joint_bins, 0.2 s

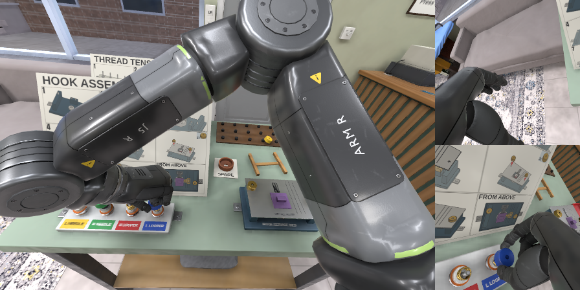R joints 136 2 -112 107 -67 100 -15, 385 -34 69, 0 0 -100, 28 -96 0, 10, tips 11 29 124, 20 64 126, 6 44 66, -10 40 59, -21 40 53. L joints 132 68 -67 100 92 -109 32, 419 371 311, 0 0 -100, -100 0 0, 96, tips 15 12 123, 21 -106 124, 4 -106 125, -13 -107 122, -28 -104 102. Torso joints 184. Base. Head -29 32. Camera 153 -40 416, 65 -41 -64, -48 -87 8

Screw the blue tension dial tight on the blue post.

125 122 117 100 166 135 173 0 129 126 129 128 131 129 128 128 127 128 129 127 128 129 127 128 128 128 128 128 128 128 255 128 128 128 128 128 128 128 128 128 128 128 128 128 128 128 128 128 128 128 128 128
